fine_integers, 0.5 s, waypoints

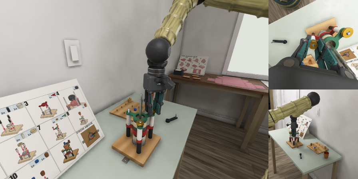R 689 -208 170, 0 0 -100, 94 33 0, 24. Base. Camera 769 244 423, 0 -94 -35, -100 -1 3
68933,-20829,16973,-18166,-25591,-42,2352,0,0,0

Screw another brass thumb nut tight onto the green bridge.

68867,-20777,16946,-28449,-13038,-71,1998,-6,3,2
